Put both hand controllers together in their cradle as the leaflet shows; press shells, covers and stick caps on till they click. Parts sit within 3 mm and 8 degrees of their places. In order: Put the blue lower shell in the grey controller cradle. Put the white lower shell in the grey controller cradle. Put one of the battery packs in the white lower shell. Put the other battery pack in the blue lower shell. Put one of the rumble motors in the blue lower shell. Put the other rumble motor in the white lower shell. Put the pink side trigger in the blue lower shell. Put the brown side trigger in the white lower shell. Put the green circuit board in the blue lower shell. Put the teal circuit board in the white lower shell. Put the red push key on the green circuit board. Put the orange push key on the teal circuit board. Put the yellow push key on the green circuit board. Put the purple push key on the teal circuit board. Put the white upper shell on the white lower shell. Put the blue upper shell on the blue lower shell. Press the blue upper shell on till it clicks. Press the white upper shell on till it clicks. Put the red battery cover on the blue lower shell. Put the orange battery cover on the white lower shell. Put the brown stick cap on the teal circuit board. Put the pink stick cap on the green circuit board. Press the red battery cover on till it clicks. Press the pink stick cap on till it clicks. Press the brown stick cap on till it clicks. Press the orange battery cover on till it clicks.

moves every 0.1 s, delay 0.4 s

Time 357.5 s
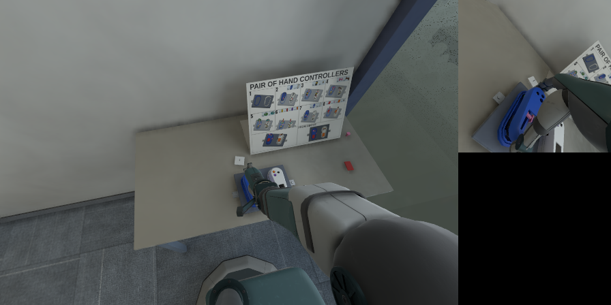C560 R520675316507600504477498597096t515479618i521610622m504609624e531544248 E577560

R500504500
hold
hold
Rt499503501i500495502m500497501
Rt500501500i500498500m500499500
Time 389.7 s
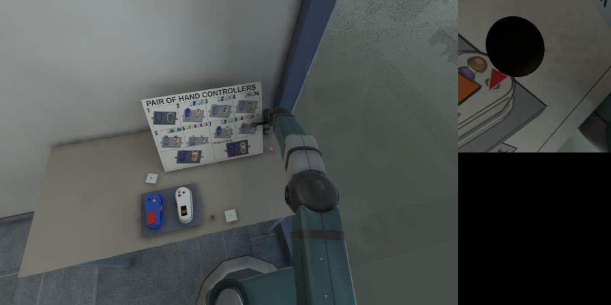C560 R540689394497600500508500600021t517522606i517572607m506544574e541601284 E577560

hold
R500500500
Rt501505500i501495500
hold
Ri500495500
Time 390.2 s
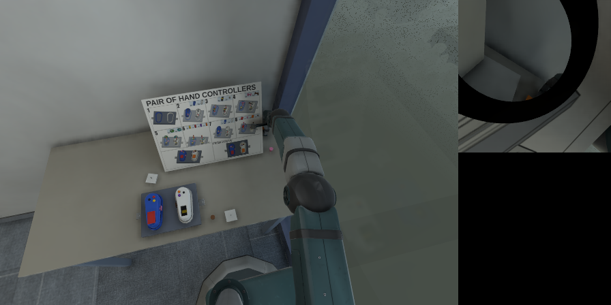C560 R540692394497600500508500600021t517522606i517572607m506544574e541603284 E577560

Rt500502500i500496500
Ri501496500
Ri500500501
Rt500499499i500499499m500500499
Rt500500499i500499499m500500497
Rt500502499i500497499
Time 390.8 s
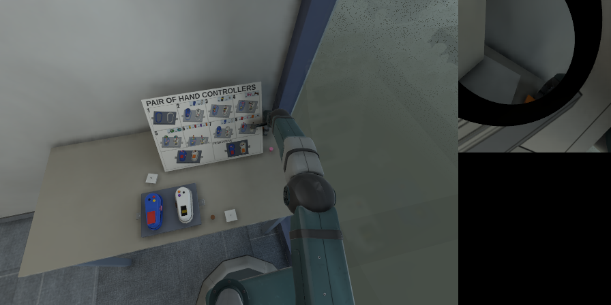C560 R540692394497600500508500600013t518527606i517566607m506544574e541603284 E577560

Rt500502500m500500497
Rm500500497
Rm500500497
hold
hold
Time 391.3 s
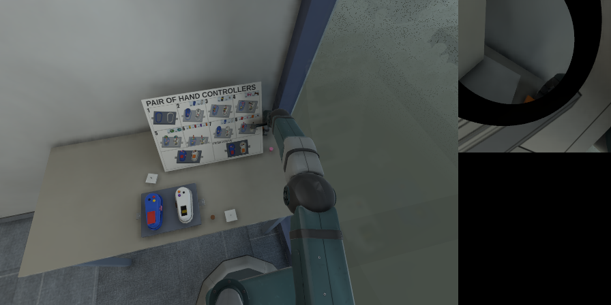C560 R540692394497600500508500600012t517527606i518565607m506544572e541603284 E577560

R500498500
R501495500
R503489497
R506484491
R512481477500502500500
